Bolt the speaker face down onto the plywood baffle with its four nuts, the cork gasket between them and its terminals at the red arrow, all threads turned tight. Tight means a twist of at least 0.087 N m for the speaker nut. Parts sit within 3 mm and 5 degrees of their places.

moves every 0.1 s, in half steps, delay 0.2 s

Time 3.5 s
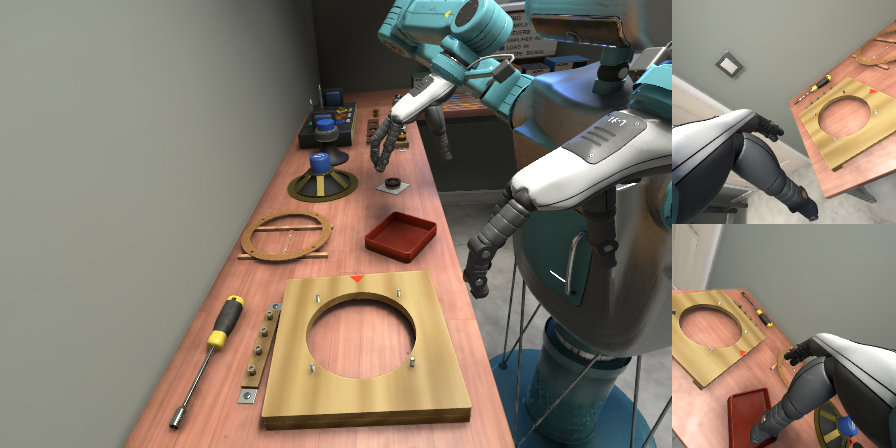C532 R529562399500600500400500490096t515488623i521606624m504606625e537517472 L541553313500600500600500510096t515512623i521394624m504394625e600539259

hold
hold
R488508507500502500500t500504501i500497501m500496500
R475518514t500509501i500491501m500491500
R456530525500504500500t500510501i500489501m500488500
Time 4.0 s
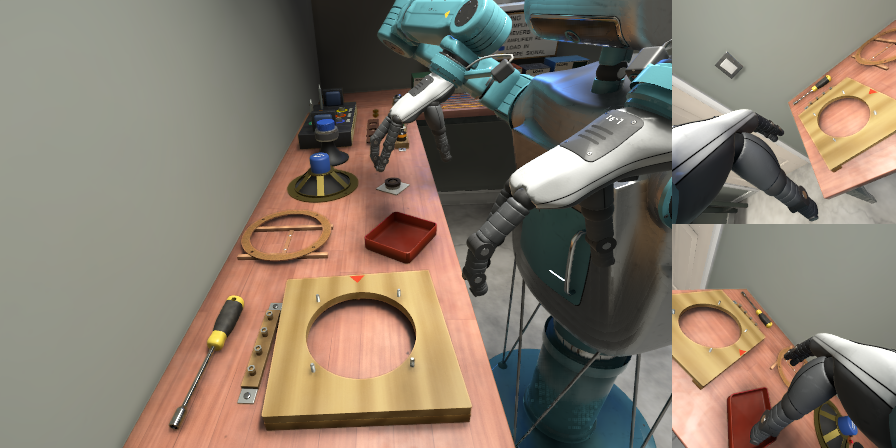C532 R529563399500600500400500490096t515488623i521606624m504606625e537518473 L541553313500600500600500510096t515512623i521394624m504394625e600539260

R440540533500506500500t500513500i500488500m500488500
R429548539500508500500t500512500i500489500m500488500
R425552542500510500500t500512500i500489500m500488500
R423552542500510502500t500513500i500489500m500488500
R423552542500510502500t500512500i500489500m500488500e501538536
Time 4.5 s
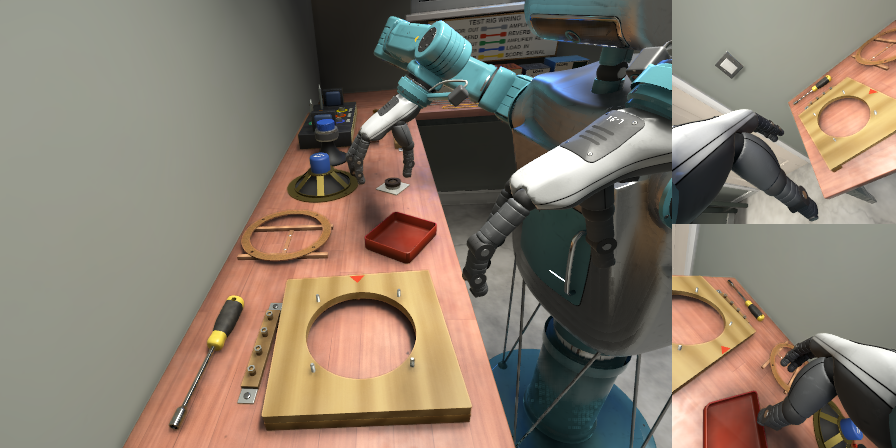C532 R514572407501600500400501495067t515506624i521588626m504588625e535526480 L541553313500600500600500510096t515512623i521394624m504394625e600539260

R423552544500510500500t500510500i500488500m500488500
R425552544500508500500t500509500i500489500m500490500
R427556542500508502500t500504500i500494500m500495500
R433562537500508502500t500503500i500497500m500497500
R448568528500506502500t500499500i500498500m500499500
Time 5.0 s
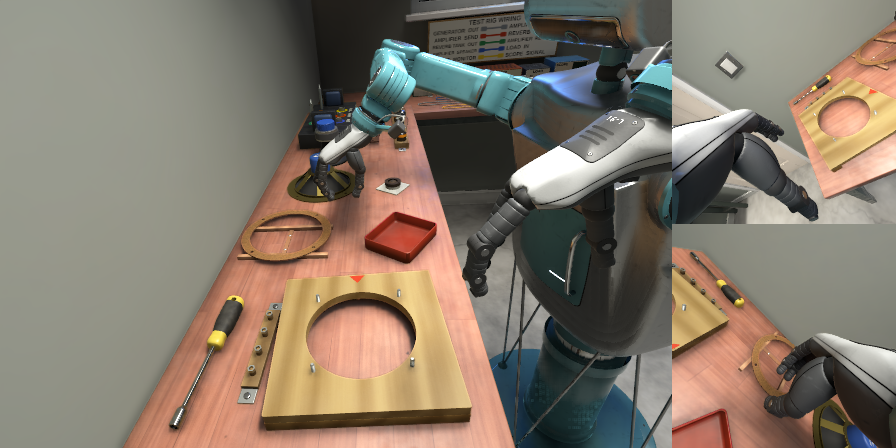C532 R494586418501600500400501504034t515522625i521570626m504571625e535537488 L541553313500600500600500510096t515512623i521394624m504394625e600539260

R465570519500504502500t500506499i500495499m500497499e496532506
R483560509t500502500i500499500m500499500e496524502
R494540502t500505499i500498499m500498499e498514502
R498522500t500500501i500502500m500501500e498510500
hold
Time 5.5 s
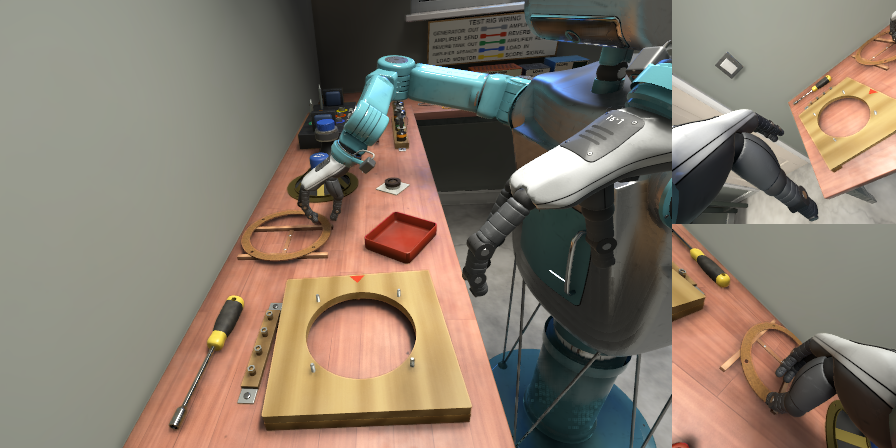C532 R484602424500600500400500508027t515525624i521566625m504568625e534546491 L541554313500600500600500510096t515512623i521394624m504394625e600539260

Rt500499500
hold
hold
R502508500
R502518500
R500528500
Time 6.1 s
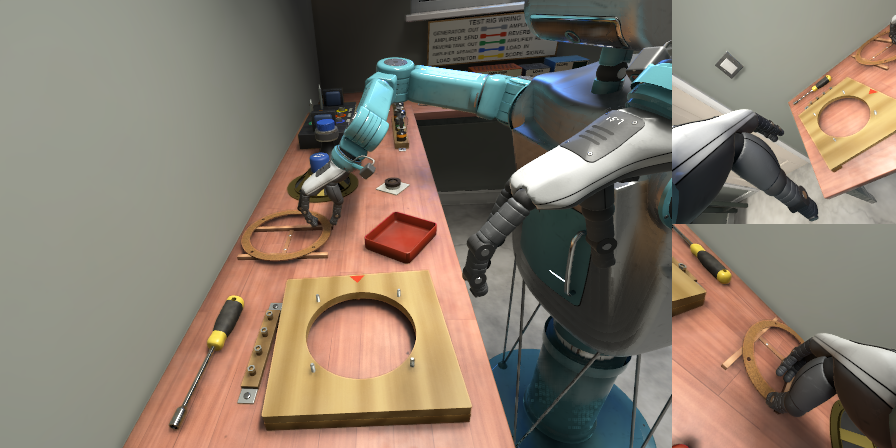C532 R484604423500600500400500508027t515526624i521568625m504569625e533547491 L541553313500600500600500510096t515512623i521394624m504394625e600539260

R500530500
R500526500
R500520500
R500512500
hold
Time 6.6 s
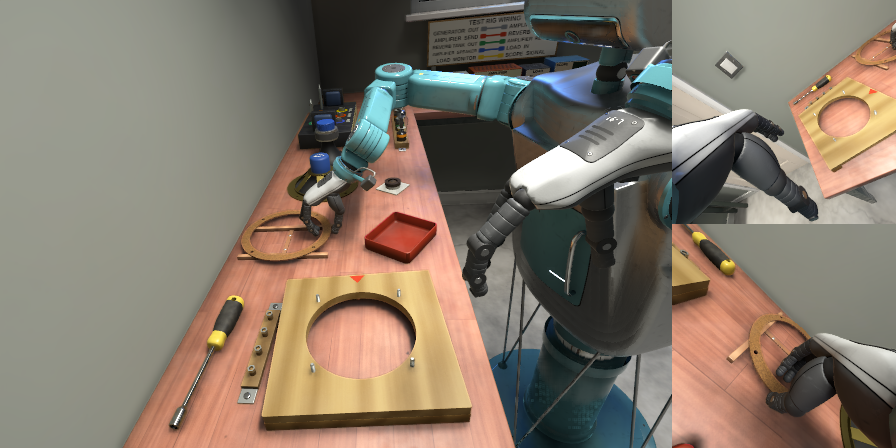C532 R484611423500600500400500508028t515526624i521568625m504569625e533551490 L541553313500600500600500510096t515512623i521394624m504394625e600539260

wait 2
Rt500504500i500496500m500496500
hold
Rt500504500i500496500m500496500
Rt500504500i500496500m500496500
Ri500496500m500496500
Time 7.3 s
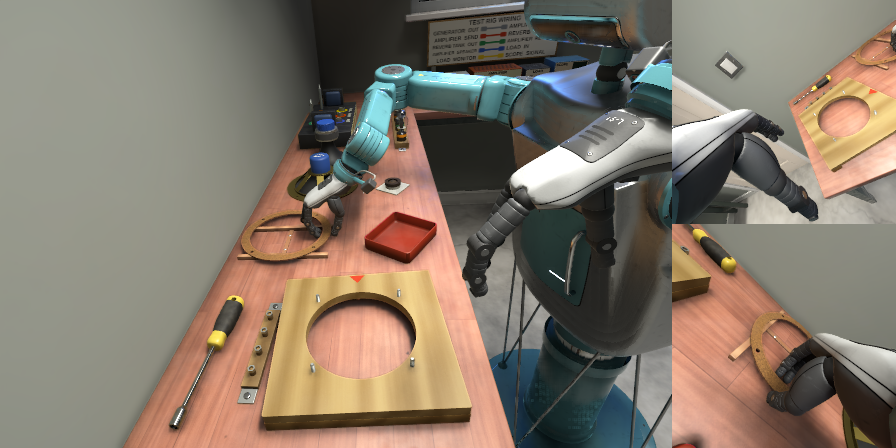C532 R484612423500600500400500508022t515528624i521565625m504566625e533551490 L541553313500600500600500510096t515512623i521394624m504394625e600539260

Rt500499500i500501500m500496500
Ri500501500m500496500
Rt500501500i500499500m500501500
Rt500506499i500495499m500501500
Rt500509498i500494498m500500499
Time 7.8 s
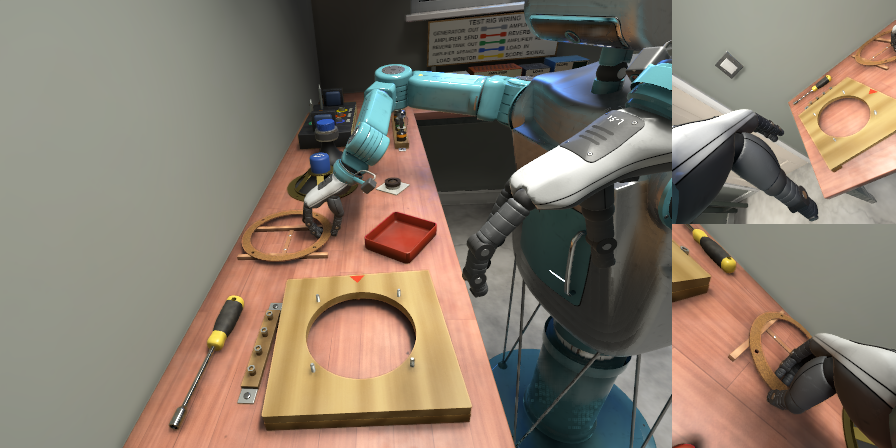C532 R484612423500600500400500508019t515529624i521564625m504561625e533551490 L541553313500600500600500510096t515512623i521394624m504394625e600539260

R500492500t500507498m500498499
R500480500
R500460500
R500440500e506470504
R509434481t501506499e499462488
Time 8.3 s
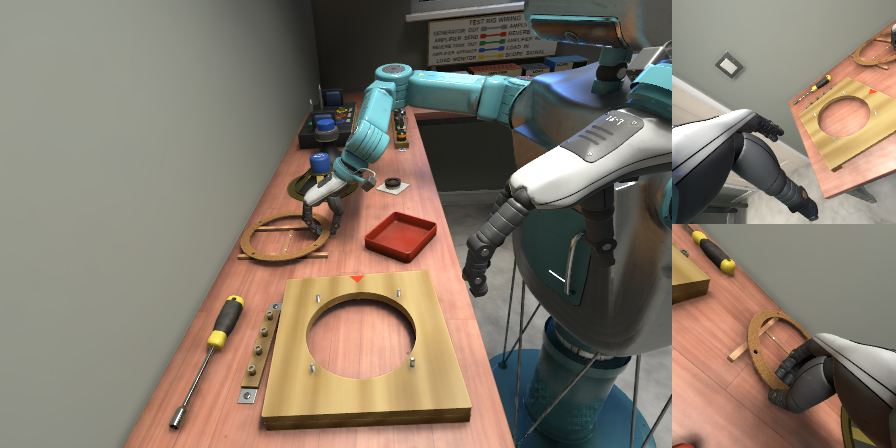C532 R484610423500600500400500508016t515531624i521562625m504562625e533551491 L541553313500600500600500510096t515512623i521394624m504394625e600539260

R522442452e487462465
R536462423e476472442
R543480406e470478424
R548496398e469484412
R548500396
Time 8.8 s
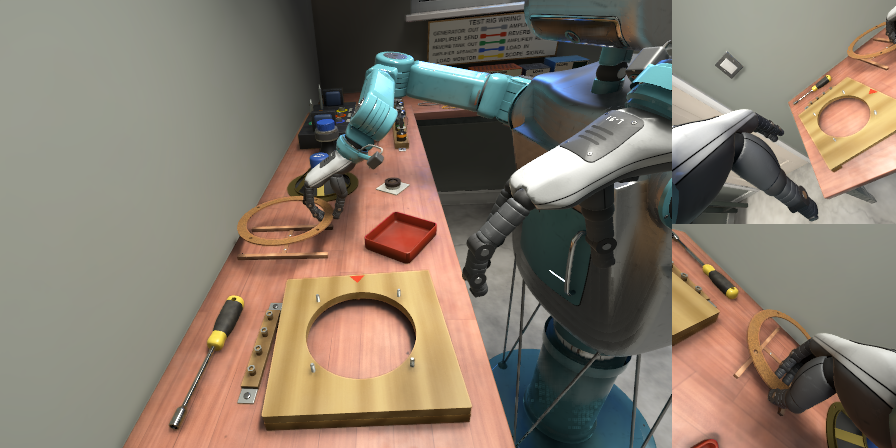C532 R488596415499600500400499508016t515531624i521562625m504562625e531543484 L541553313500600500600500510096t515512623i521394624m504394625e600539260

R548500396
R548500398
R548500398e492496398
R548500398498500500500e500496396
R548500396e508498395
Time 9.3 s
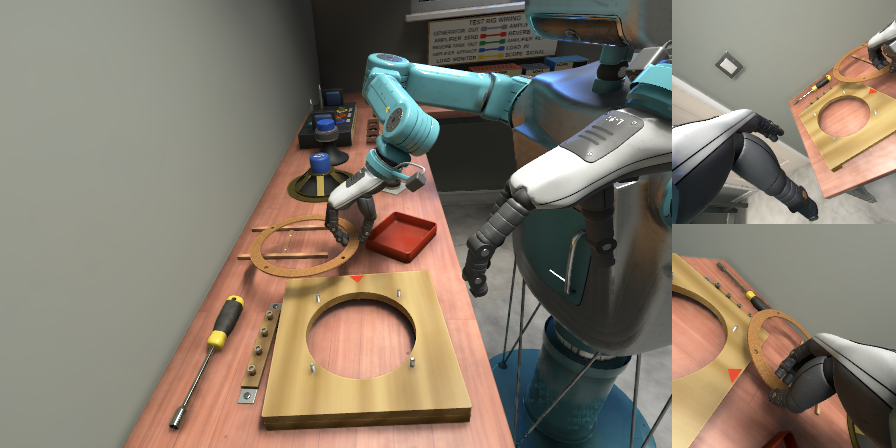C532 R501595388500600501400500508016t515531624i521562625m504562625e524540459 L541553313500600500600500510096t515512623i521394624m504394625e600539260

R548500398e516500394
R548500398e524502394
R547502402t502506498i499496499e530502399
R541502411
R536502425
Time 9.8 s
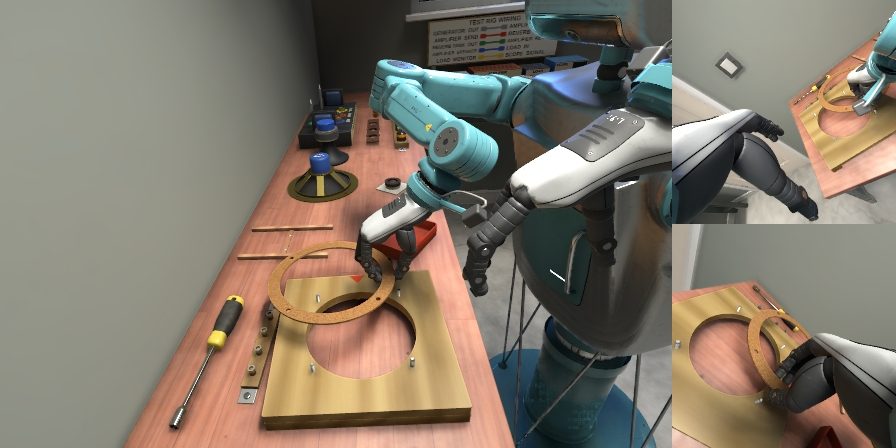C532 R514595361500600500400500508016t515531624i521562625m504562625e527540431 L541553313500600500600500510096t515512623i521394624m504394625e600539260

R528506444
R517510463
R508510479
hold
hold
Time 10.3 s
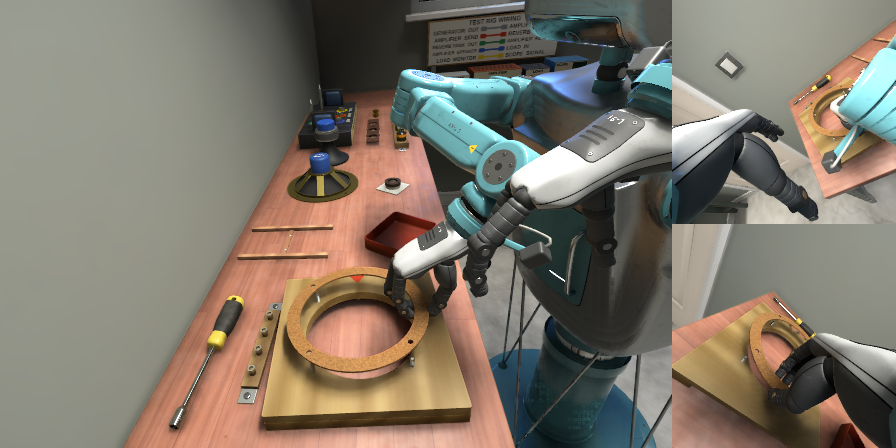C532 R522597343500600500400500508016t516531624i521562625m504561625e535542413 L541553313500600500600500510096t515512623i521394624m504394625e600539260

hold
R500500500
R500502500
R500510500502502502500
R500516500504504504500
R502518500
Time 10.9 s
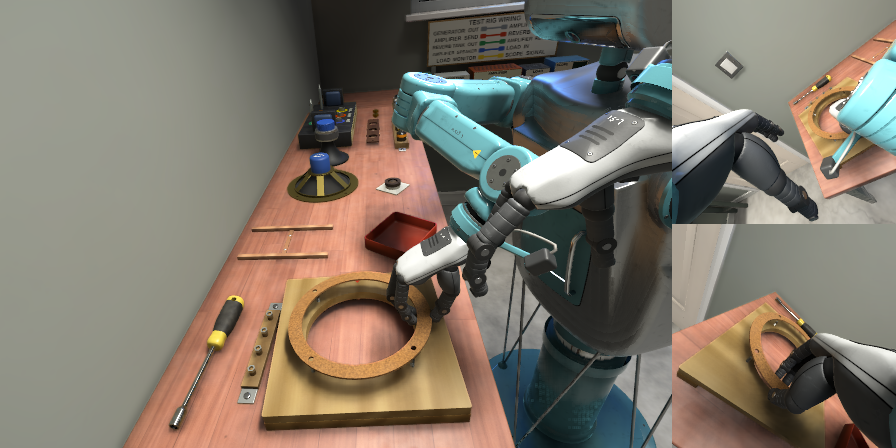C532 R523598342500600500400500508016t516531624i521562625m504561625e535543412 L541553313500600500600500510096t515512623i521394624m504394625e600539260

R502516500502502502500e501516492
R500516500502502500500e498522498
R500514500e496526500
R500514500500500498500e496518500
R500512500t500506499i500495499
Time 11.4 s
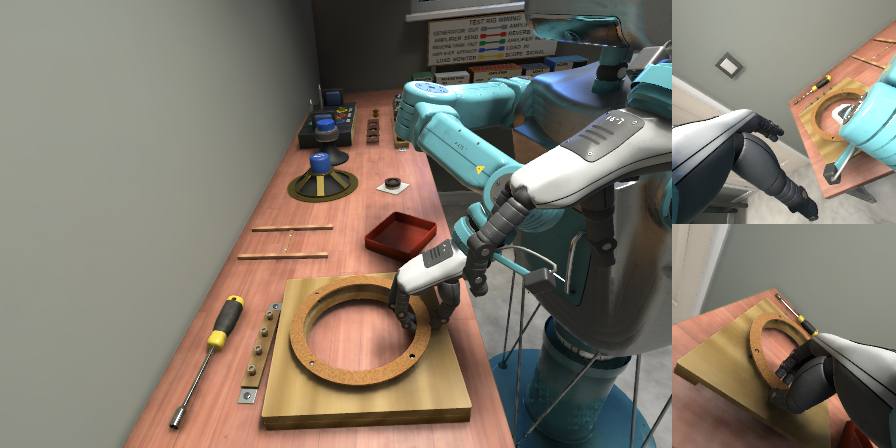C532 R523602342498600503401498510016t516531624i521562625m504561625e536546410 L541553313500600500600500510096t515512623i521394624m504394625e600539260

R500508500
hold
hold
Rt500504499i500496499
Rt500501500i500499500m500499500
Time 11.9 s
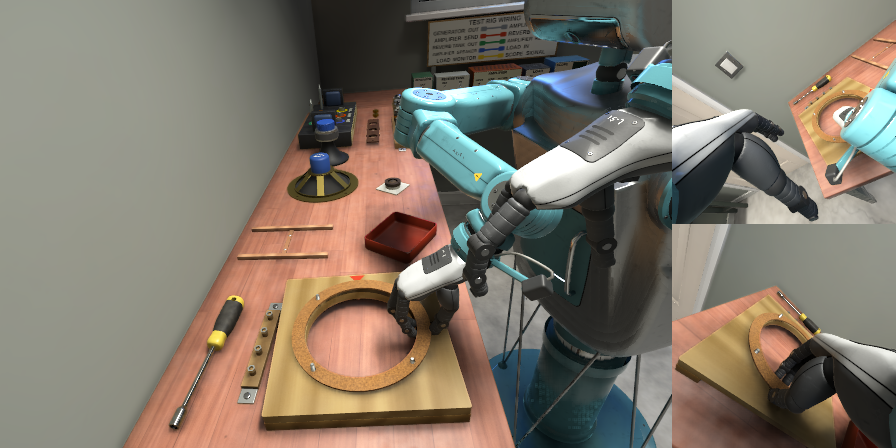C532 R523604342499600502401499510016t515531624i521562625m504561625e535549410 L541553313500600500600500510096t515512623i521394624m504394625e600539260

Rt500499500i500501500m500501500
Rt500499500i500501500m500502500
Rt500498500i500502500m500502500
Rt500497500i500502500m500503500
Rt500493500i500506500m500506500
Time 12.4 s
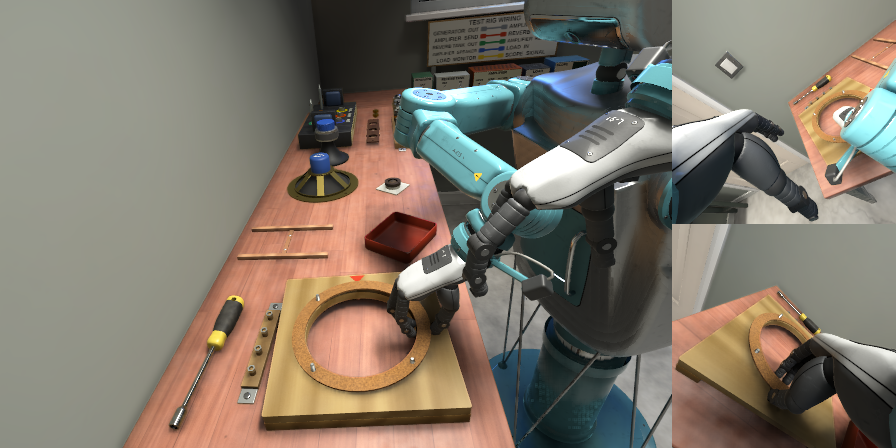C532 R523604342499600502401499510019t515530624i521564626m504563625e535549410 L541553313500600500600500510096t515512623i521394624m504394625e600539260

Rt500488500i500509500m500510500
Rt500488500
Rt500490500
Rt500496500
Rt500501500
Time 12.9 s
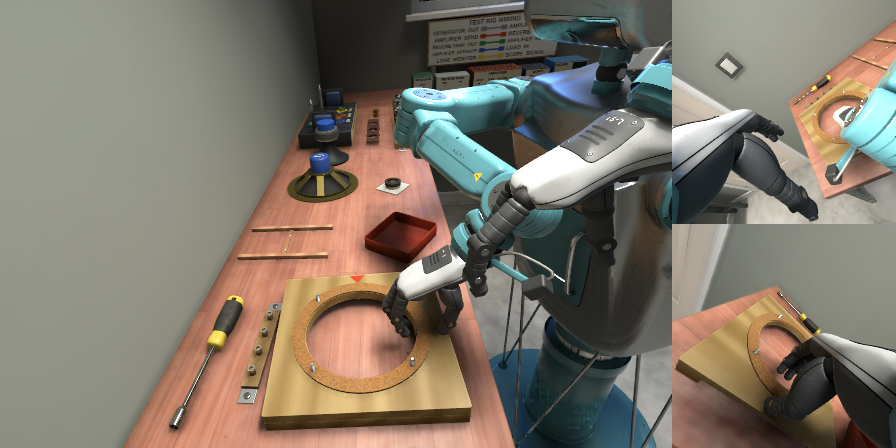C532 R523604342499600502401499510040t515518624i521573626m504573625e535549410 L541553313500600500600500510096t515512623i521394624m504394625e600539260

Rt500503500
Rt500503500
Rt500503500
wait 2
R500482500t500495500i500506499m500506500
R498460502t500487500i500512500m500512500
R498430504t500484500i500515500m500515500e503460510
R497412512t500489500e507434514
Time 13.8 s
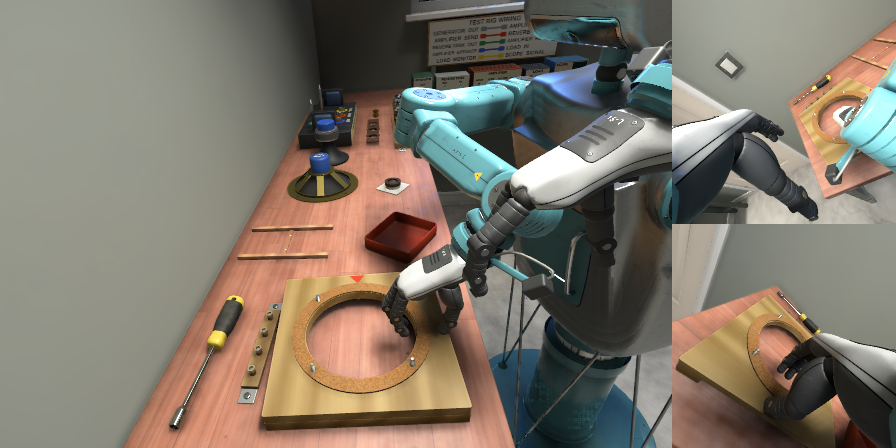C532 R523603342499600502401499510042t515518624i521575626m504575625e535548410 L541554313500600500600500510096t515512623i521394624m504394625e600539260

R489416539e499418542
R479434570500498498500e483426573
R473462594500496498500e471454598
R470486607500496498500e464480611
R468500609500496500500
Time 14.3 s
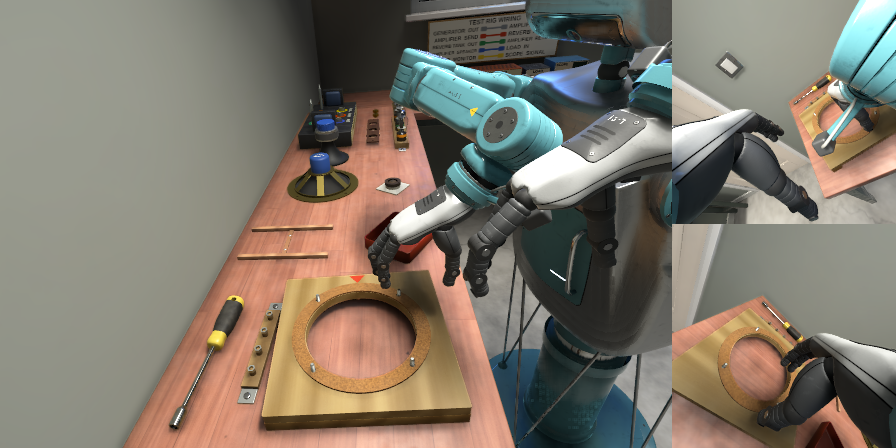C532 R520584350499600502400499510072t515503624i521590626m504590625e534532419 L541553313500600500600500510096t515512623i521394624m504394625e600539260

R468500609500496500500
R470500611502496500500
R468500611502496498500
R468502611500496498500e505506618
R468500609500496500500e515508617
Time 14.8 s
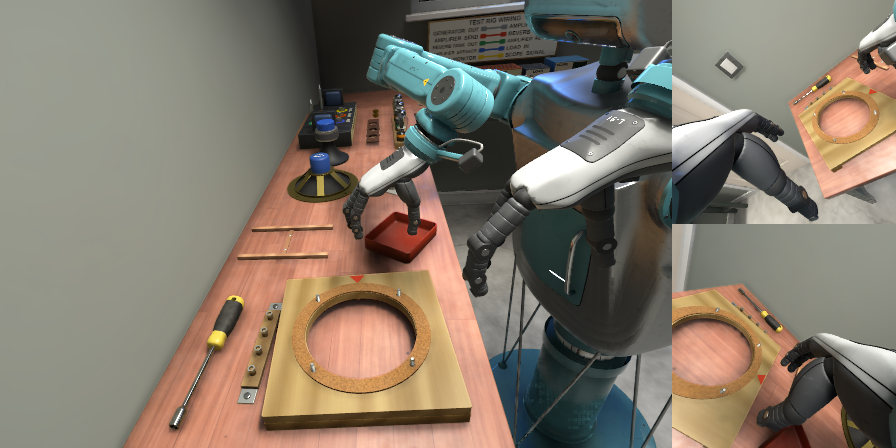C532 R513582378499600501400499506072t515503624i521590626m504590625e527530449 L541553313500600500600500510096t515512623i521394624m504394625e600539260

R470498609500496500500e525510614
R468500609
R468500611500496500500
R468500611502496500500
R468500611502496500500
